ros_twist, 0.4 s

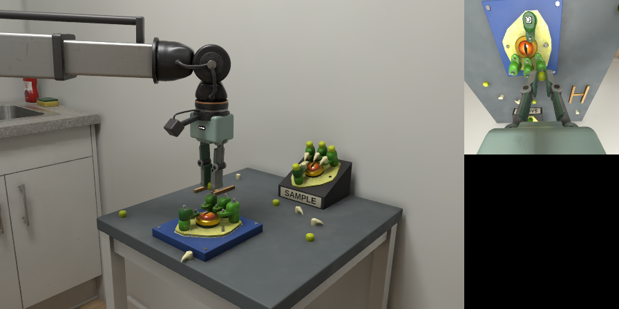R 566 -524 95, 0 0 -100, 0 100 0, 15. Base. Camera 0 -1083 366, 72 64 -27, 67 -74 1

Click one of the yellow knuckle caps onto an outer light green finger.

twist: {linear: {x: 0.000, y: 0.000, z: -0.007}, angular: {x: 0.02, y: -0.01, z: 0.00}}
gripper: {position: 0.008}
cmd_vel: {linear: {x: 0.000, y: 0.000}, angular: {z: 0.000}}
